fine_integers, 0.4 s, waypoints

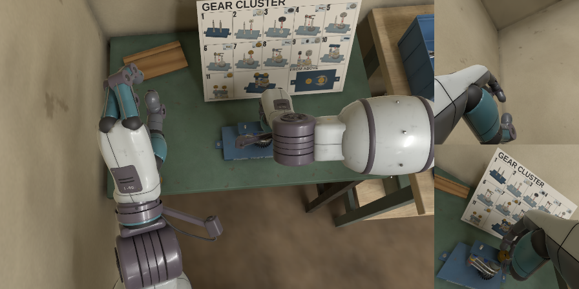R 676 -57 996, 3 -1 -100, 95 -30 3, 13, tips 16 39 152, 34 75 154, 8 70 153. L 643 193 1387, 95 -28 -15, -22 -23 -95, 14, tips 24 -34 133, 26 -83 135, 9 -54 93. Camera 369 154 1849, 32 -8 -95, -26 -97 -1
67635,-5712,99612,25171,18369,223,1298,1642,3942,15200,3406,7543,15422,819,7018,15328,64345,19322,138668,-14128,14170,-15075,1423,2435,-3407,13285,2563,-8305,13468,863,-5434,9280

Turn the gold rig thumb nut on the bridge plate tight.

67601,-5468,99606,27784,13910,57,0,2862,6168,14507,3122,6070,14948,819,6194,14951,64314,19482,138640,-14162,14270,-15041,1407,2434,-3409,13291,2552,-8234,13457,864,-5437,9292
